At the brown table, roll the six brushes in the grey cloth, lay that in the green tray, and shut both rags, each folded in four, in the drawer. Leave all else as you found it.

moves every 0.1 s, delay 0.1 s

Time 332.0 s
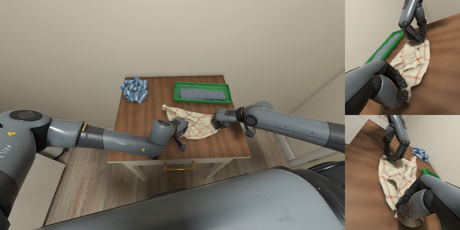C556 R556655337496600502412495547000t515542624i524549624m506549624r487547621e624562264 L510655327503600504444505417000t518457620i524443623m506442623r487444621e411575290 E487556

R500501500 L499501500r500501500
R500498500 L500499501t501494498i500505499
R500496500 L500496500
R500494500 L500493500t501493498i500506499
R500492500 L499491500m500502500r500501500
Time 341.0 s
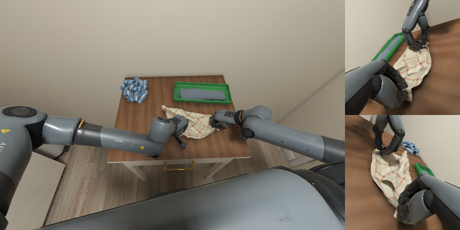C556 R555655338494600505422492562000t518544620i524557623m506558623r487556621e623569257 L510651327503600503444504417000t518457621i524443624m506443624r487447621e410572291 E487556

R501496500r500498500 L500494502
R500491500499501499500t501506498i499493498 L501491502500501500500
R500487500m500499500 L502488503500502501500
R501484500499500499500 L502485505499502501500e502483507
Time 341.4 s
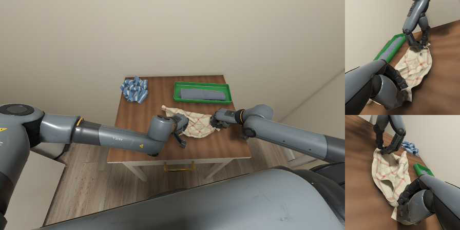C556 R555653337495600505422493562000t518544621i524557624m506556623r487554621e623567256 L510648328503600503443504418000t518457621i524443624m506443624r487447621e410570291 E487556

R502481502498500499500t501507498m500498500r500499500 L502483507499502500500e501480507
R503480504498500499500m500498499 L503481508498502499500
R503479505498500499500t501508497i499492498 L503480509498502500500
R504478506497500499500m500497499r500499500 L503479509498502500500
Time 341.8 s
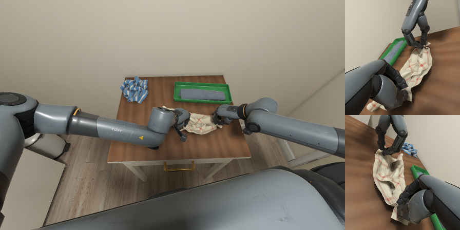C556 R556646338496600502422496563000t517544621i524557624m506556624r487553621e625559259 L511641330503600501440503420000t518457621i524443624m506443624r487447621e410563294 E487556

R504478507497499500500 L504479509498502500500
R505478507498499500500r500499500 L504479509498502500500
R505478507498500500500 L503480509498502500500
R504477507498500500500t501508497 L503479509498502500500
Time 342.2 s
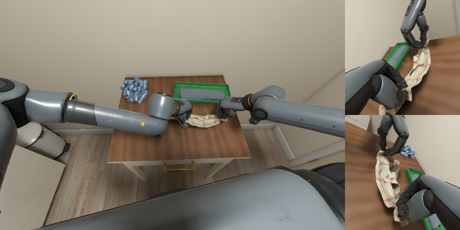C556 R558638341497600499422498562000t517545621i524554624m506556624r487552621e625547263 L512633334503600499438501421000t518457621i524443624m506443624r487447621e412555296 E487556

R505477507498500500500 L504478509498502500500e506478505
R505478506498500500500 L504479509498502500500e505479504
R505478506497500500500i500494497r500499500 L504480510498502499500e504480502
R505478507497500500500 L503479510498501499500
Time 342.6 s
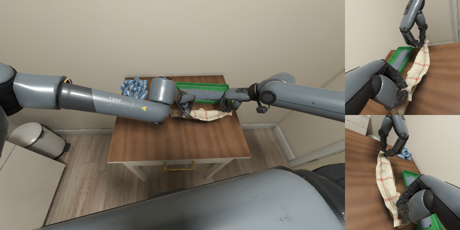C556 R560628344497600496422500562000t517545621i524554624m506556624r487552621e625543263 L514624338502600495436498423000t518457621i524443624m506443624r487447621e414546298 E487556

R505478509497500500500m500496499 L503479510497501500500
R505479508497499500500 L503480510497501500500
R505478507497499500500 L503480510497501500500
R504477507497500500500 L503480510497501500500
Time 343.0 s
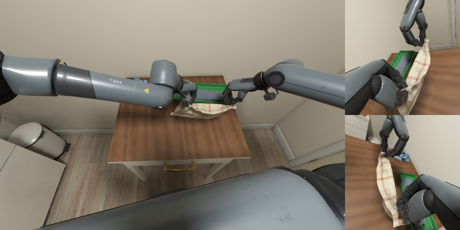C556 R562618347497600491421503562000t517545621i524554623m506556624r487551621e625544263 L515615343503600491434495425000t518457621i524443624m506443624r487447621e416539298 E487556

R504478508497500500500 L503480510497501500500
R504478508497499500500 L503479510497502500500
R505478508496499500500e497490508 L502479510497502500500
R505478508496499500500e496488509 L503479510497501499500e507489500
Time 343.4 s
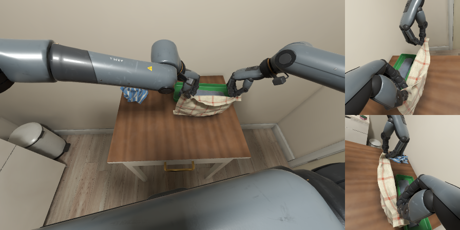C556 R564608350497599487421505561000t517545621i524554623m506556624r487551621e624543265 L517606347503599486433492427000t518457621i524443624m506443624r487447621e419533299 E487556

R504478508497499500500e496488509 L503480510497501499500
R504478507497500500500 L503479511498501500500m500502499
R504480507497500500500 L502482509498501500500
R504482506497499500500 L502483508497501500500
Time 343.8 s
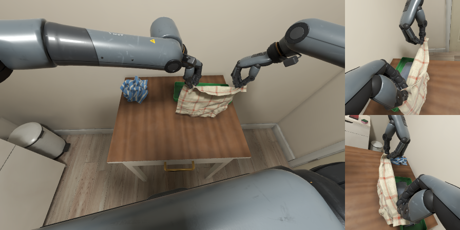C556 R566598354497598482420509560000t517545621i524554623m506556624r487551621e622537268 L518596352504598482431489428000t518457621i524443624m506443624r487447621e422528299 E487556

R503485505497499500500 L502486507
R502488505 L501488507498501500500
R502490504499500500500 L501490505
R502491502499500500500 L501492503
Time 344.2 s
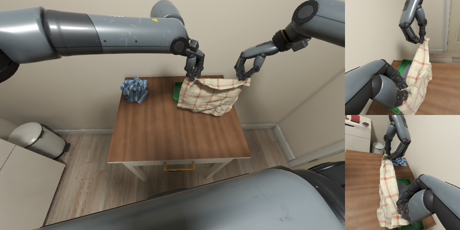C556 R568591356497598478420511559000t517545621i524554623m506556624r487551621e620531272 L519590355503598478430487430000t518457621i524443624m506443623r487447621e424528300 E487556

R501493502499500500500 L501494502499500500500
R501496501 L501496502
hold
hold
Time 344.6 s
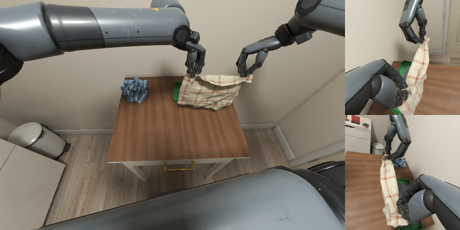C556 R568588357497597477420512559000t517545621i524554623m506556624r487551621e619528273 L520587356503597477430486430000t518457621i524443624m506443623r487447621e425528300 E487556

hold
hold
hold
hold
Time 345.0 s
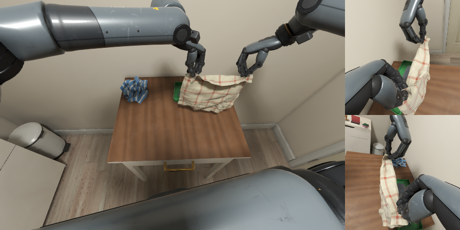C556 R568588357497597477420511559000t517545621i524554623m506556624r487551621e619529273 L520587356503597477430486430000t518457621i524443624m506443623r487447621e425528300 E487556

hold
hold
hold
hold
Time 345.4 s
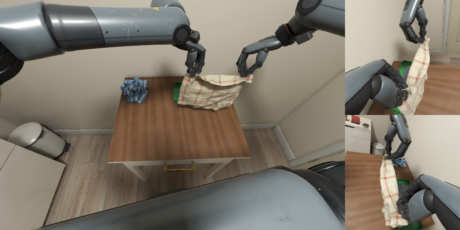C556 R568588357497597477420511559000t517545621i524554623m506556624r487551621e619529273 L520587356503597477430486430000t518457621i524443624m506443623r487447621e425528300 E487556

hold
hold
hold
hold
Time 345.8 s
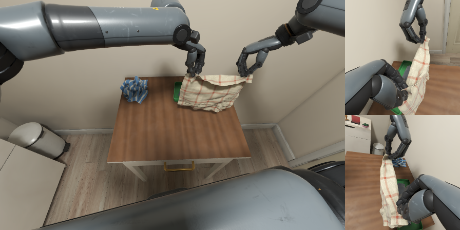C556 R568588357497597477420511559000t517545621i524554623m506556624r487551621e619529273 L520587356503597477430486430000t518457621i524443624m506443623r487447621e425528300 E487556

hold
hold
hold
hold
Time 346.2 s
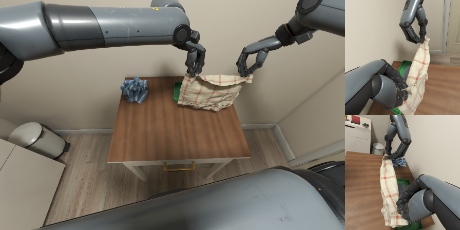C556 R568588357497597477420511559000t517545621i524554623m506556624r487551621e619529273 L520587356503597477430486430000t518457621i524443624m506443623r487447621e425528300 E487556

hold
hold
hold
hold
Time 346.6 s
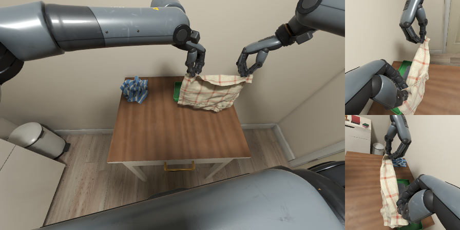C556 R568588357497597477420511559000t517545621i524554623m506556624r487551621e619529273 L520587356503597477430486430000t518457621i524443624m506443623r487447621e425528300 E487556

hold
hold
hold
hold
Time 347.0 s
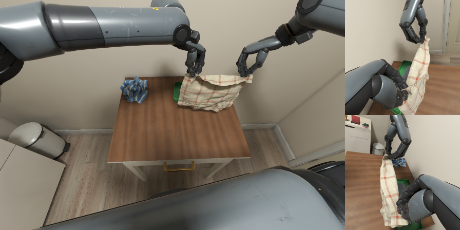C556 R568588357497597477420511559000t517545621i524554623m506556624r487551621e619529273 L520587356503597477430486430000t518457621i524443624m506443623r487447621e425528300 E487556

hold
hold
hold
R498499501 L497499501
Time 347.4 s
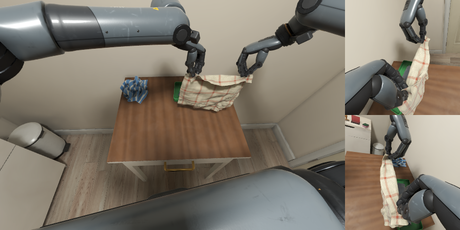C556 R568588357497597477420511559000t517545621i524554623m506556624r487551621e619529273 L520587356503597477430486430000t518457621i524443624m506443623r487447621e425528300 E487556

R495498503 L495499503501500500500
R492497506501500500500e486472507 L492498505502500500500
R488497508502500500500e484474508 L488498507502500500500
R485497510502501500500e482475510 L486497510502500499500
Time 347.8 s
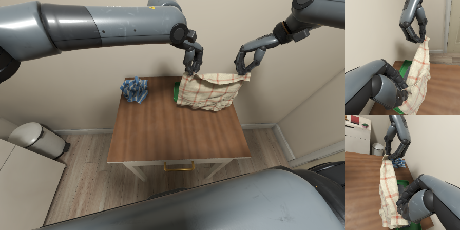C556 R566587359497597478420511559000t517545621i524554623m506556624r487551621e615521275 L517586358503598479430487430000t518457621i524443624m506443623r487447621e424528300 E487556

R484495512503501499500 L484496512503500499500
R483495513503501500500 L482496513503500500500
R481495513503501500500 L482497512503500500500
R481496513503501500500e489494511 L481497512503500500500e492498496
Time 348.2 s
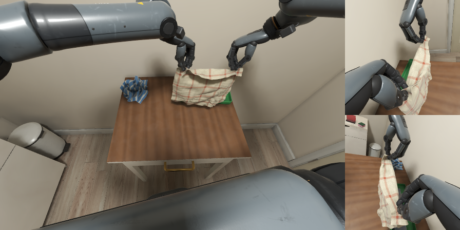C556 R559585364497598481421509560000t517545621i524554623m506556624r487551621e608511279 L510585363504598483430490429000t518457621i524443624m506443623r487447621e421528298 E487556

R481497513503501500500e493499510 L481498512503500500500
R481499512503501500500e493500510 L481499512503500500500
R481501510503500500500e492500510 L481502511
R483502509e493501509 L482503509502500501500
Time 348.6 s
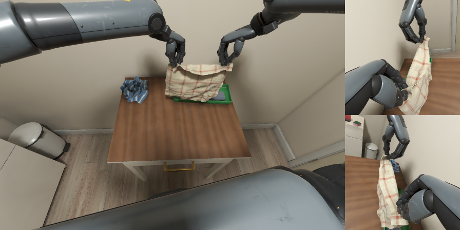C556 R550585370498599485421507561000t517545621i524554623m506556624r487551621e603510285 L502585369504599487430493429000t518457621i524443624m506443623r487447621e416528297 E487556

R485503507502500500500 L484503507
R487503505 L488503505501500500500
R490502504502500501500 L491502503501500500500
R494501503 L493501503
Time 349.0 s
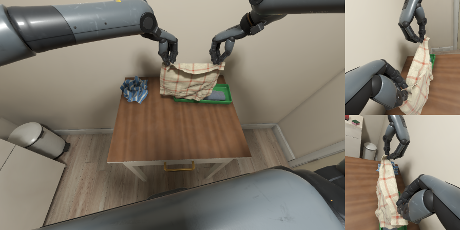C556 R544586373498599488421506561000t517545621i524554623m506556624r487551621e599509288 L496586371504599489430494429000t518457621i524443624m506443623r487447621e414530296 E487556

R496501501 L496502502
R498503499 L498504499501500500500
R499507497501500500500 L499507497
R499512495 L499511494501500500500
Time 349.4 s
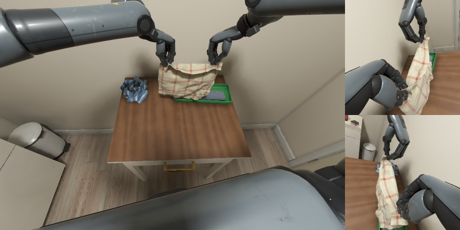C556 R542587373497599489421504561000t517545621i524554623m506556624r487551621e598509289 L494587372503599490430495429000t518457621i524443624m506443623r487447621e412530295 E487556

R498515493502500500500 L499515493502500500500
R498519490 L498519491
R498521488502500500500 L498521489502500500500
R499522486 L499522486e492503496
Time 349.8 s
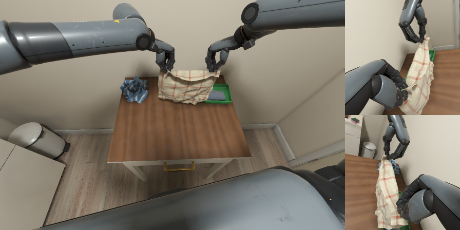C556 R542595370497600491421503561000t517545621i524554623m506556624r487551621e599510289 L493594369503600492430497429000t518457621i524443624m506443623r487447621e410532294 E487556

R500520484 L500520484e493501496
R501519483 L500519483
R501519482 L501519482
R500518482 L501518482
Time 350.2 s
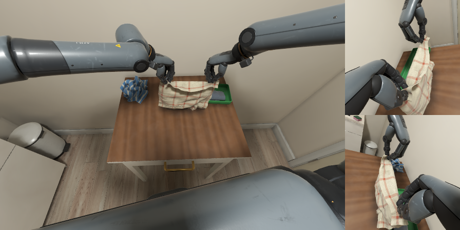C556 R542603363497600492421503561000t517545621i524554623m506556624r487551621e601510287 L493604362503600493430498429000t518457621i524443624m506443623r487447621e406534293 E487556

R500518482 L500518481
R500518482 L500519481
R500519481e496494500 L500519482
R501519481 L501518482
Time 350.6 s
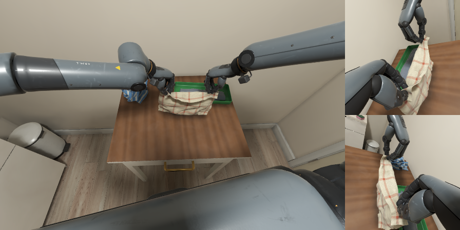C556 R542611356497600492421502562000t517545621i524554623m506556624r487551621e603510286 L493611354503600493430497429000t518457621i524443624m506443623r487447621e403537291 E487556

R501518482 L501519482
R500518482 L501518482499500500500
R500518481499500499500 L500518481
R501518481498500499500 L500518481498500501500e495509498
